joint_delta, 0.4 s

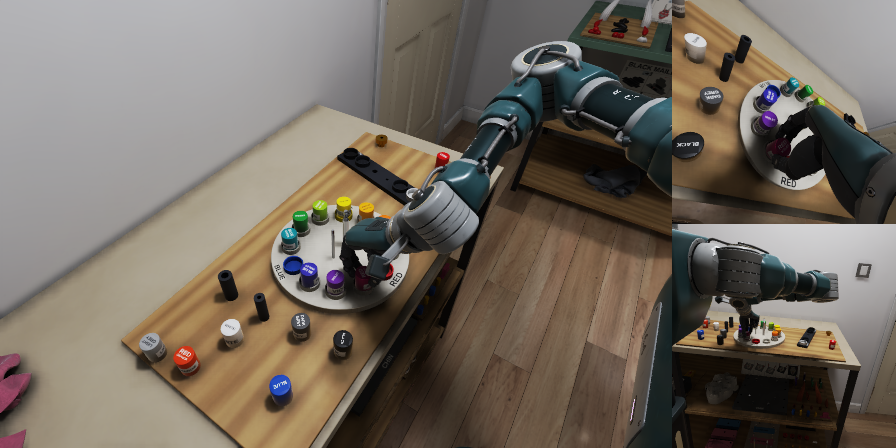R joints 80 45 -104 131 34 -86 102, 444 -82 64, 1 0 -100, 99 -15 1, 23, tips 15 27 124, 25 65 126, 6 65 125, -10 42 56, -22 42 51. Torso joints 691. Base. Camera 233 289 609, 42 -57 -71, -82 -58 -1

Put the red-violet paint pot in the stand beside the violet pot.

R505503505504508498496505t500497500i500503500m500503500r500500500l500500500 B500500500
